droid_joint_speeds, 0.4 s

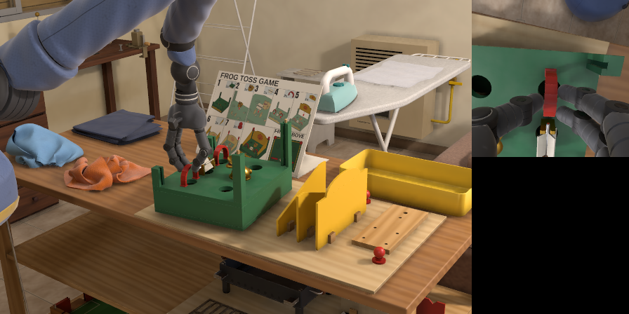R joints -17 125 -2 134 -50 10 65, 494 -487 149, 2 4 -100, 22 98 4, 16, tips 0 -20 176, 15 19 178, -15 18 178. Torso joints 659. Base. Camera -1088 -1122 807, 89 28 -35, 29 -96 -4

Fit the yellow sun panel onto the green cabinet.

[0.00, 0.00, 0.00, 0.00, 0.00, 0.00, 0.00, 0.79, 0.000, -0.016, 0.000, 0.000, 0.016, 0.000, 0.000, 0.016, 0.000, 0.000, 0.000, 0.000, 0.000]
